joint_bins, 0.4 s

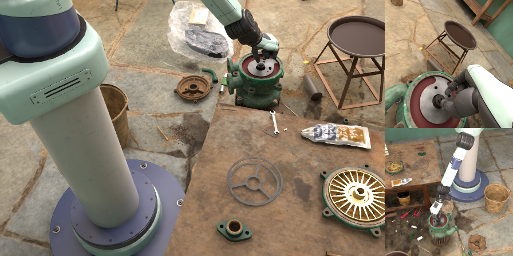R joints -20 109 -28 46 -14 -9 65, 682 74 337, 4 10 -99, 98 -19 2, 3, tips 15 34 124, 16 59 125, 6 44 74, -10 40 66, -21 39 59. Camera -54 -648 1187, 32 55 -77, 82 -57 -6

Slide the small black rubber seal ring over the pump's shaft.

129 131 127 123 129 129 128 8 128 128 128 128 128 128 128 128 128 128 128 128 128 128 128
